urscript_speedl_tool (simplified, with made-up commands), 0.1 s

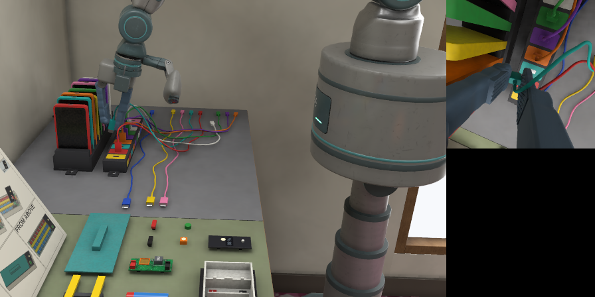R -241 448 1142, -22 97 2, 97 22 1, 15. Base. Camera 539, 2 40 91, 100 -4 0

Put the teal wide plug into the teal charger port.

speedl(in_tool([0.002, 0.049, 0.071, -0.48, 0.02, 0.03]), a=5)
rq_move(254)
set_base([0.000, 0.000, 0.00])
